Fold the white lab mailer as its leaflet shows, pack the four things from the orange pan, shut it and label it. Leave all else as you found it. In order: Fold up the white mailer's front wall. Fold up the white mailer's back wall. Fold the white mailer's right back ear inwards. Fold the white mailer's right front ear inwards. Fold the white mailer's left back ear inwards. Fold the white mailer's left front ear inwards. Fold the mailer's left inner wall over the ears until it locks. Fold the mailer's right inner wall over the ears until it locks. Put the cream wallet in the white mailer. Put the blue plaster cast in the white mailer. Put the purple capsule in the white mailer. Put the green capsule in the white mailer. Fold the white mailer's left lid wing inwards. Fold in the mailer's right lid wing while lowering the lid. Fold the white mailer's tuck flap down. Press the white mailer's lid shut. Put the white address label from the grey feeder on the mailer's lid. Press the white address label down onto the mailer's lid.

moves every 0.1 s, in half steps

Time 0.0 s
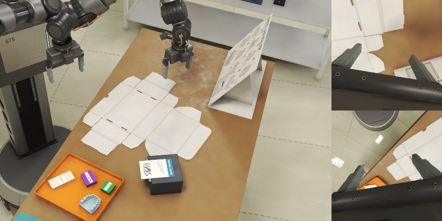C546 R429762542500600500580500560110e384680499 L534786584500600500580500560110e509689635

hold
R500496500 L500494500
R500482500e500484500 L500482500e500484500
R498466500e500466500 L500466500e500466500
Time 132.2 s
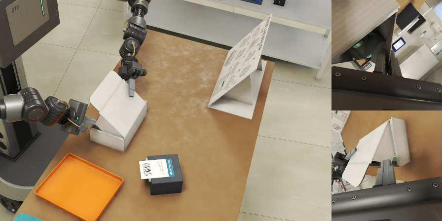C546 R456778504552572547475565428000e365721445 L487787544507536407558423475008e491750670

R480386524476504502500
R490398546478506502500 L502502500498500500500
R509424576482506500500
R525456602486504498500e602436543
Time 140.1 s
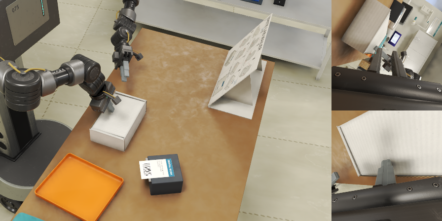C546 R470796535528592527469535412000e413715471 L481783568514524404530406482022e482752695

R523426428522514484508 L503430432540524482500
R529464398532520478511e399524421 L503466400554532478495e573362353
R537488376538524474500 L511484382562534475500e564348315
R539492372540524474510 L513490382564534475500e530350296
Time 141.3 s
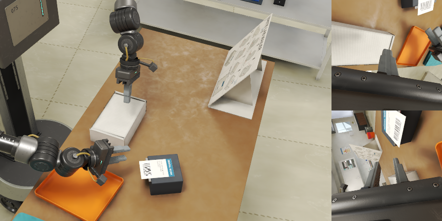C546 R490781468578535551474593476030e374738450 L486769519497592462469463412000e478692607

R529488416526518482500
R512498458
R502500490504504498500
hold
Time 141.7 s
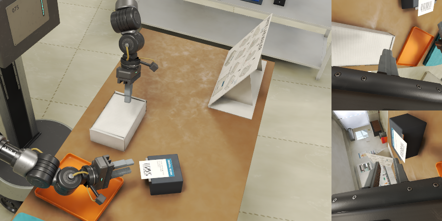C546 R494780456585523548480597489030e377744452 L486769519497592461469462413000e479693608

hold
hold
hold
R502502500
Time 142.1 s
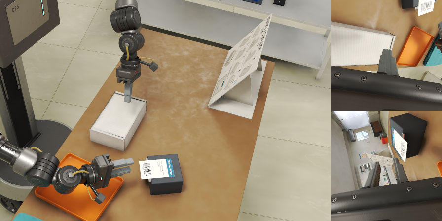C546 R494780457585523547480597489030e376744452 L487769520497592461469462413000e479693608

L500500500
L502500502
hold
hold
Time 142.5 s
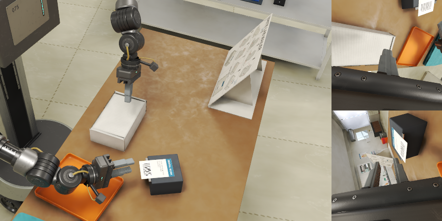C546 R494780457585523547480597489030e377744452 L487769520497592461469462413000e479693608

R500500500
R502510500
R506542502
R508568504
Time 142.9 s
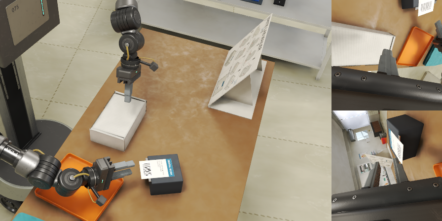C546 R495785457585523548480597489030e378746453 L487769520497592461469462413000e479693608

R512574506
R516556508500500500497
R526530516
R534514522500500500496
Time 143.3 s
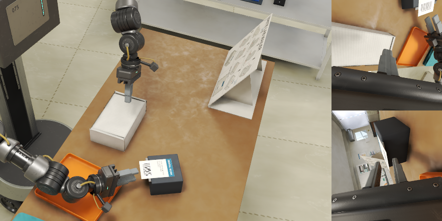C546 R499795459585523548480597489024e384753458 L487769519497592461469462413000e479693608

R540506522
R536504520
R522502512
hold
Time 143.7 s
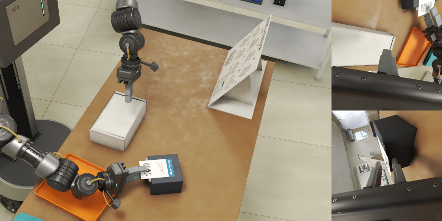C546 R505796463585523548480597489024e391754462 L487769520497592461469462413000e479693608

hold
R498500500500500500476
hold
R500500500
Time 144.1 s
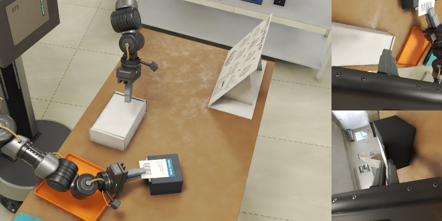C546 R505796463585523548480597489002e391754462 L487769520497592461469462413000e479693608

hold
hold
hold
R498494500
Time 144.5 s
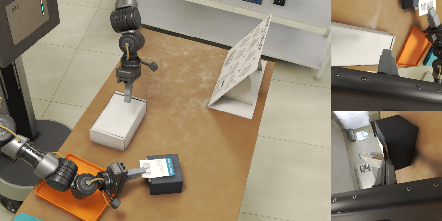C546 R505795463585522548481598490000e391754462 L487769520497592461469462413000e479693608

R498478500498500502500
R500458500
R500444500
R500428500
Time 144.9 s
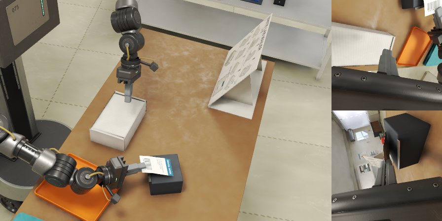C546 R505787463585523548480597489000e388750459 L487769520497592461469462413000e479693608

R496424504
R484438530500506498500
R465462560502512496500e424494467
R449484582502518494500
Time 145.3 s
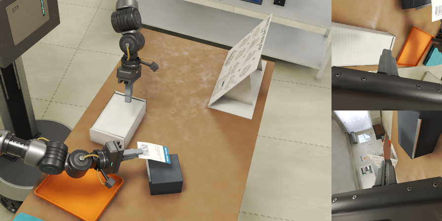C546 R501776470588521543481598490000e379745453 L487769520497592461469462413000e479693608

R441494591502520492500
R441502597502520492500
R443504595502520494500
R443504595502520494500
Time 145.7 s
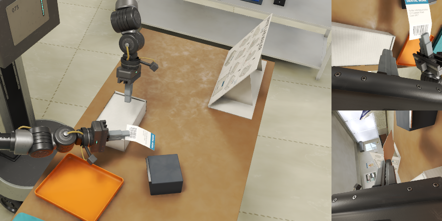C546 R489776489594517529484599494000e365750450 L487769520497592461469462413000e479693608

R441504595502520494500
R443504595502518492500e484548516
R443504595502518492500e496562528
R443504593502520492500e502580540
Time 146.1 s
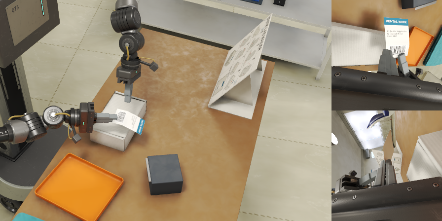C546 R477777508598512516488599497000e361760453 L487769520497592461469462413000e479693608

R443504593502520492500
R441506597502520494500
R445506588502520494500
R466504554500514496500
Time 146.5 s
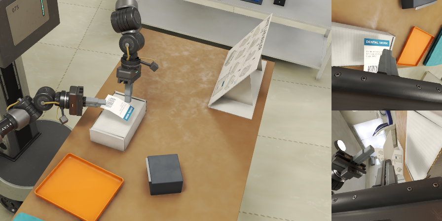C546 R465778526600508503492600500000e361783469 L487769520497592461469462413000e479693608

R488502522
hold
L500502498
R500500500
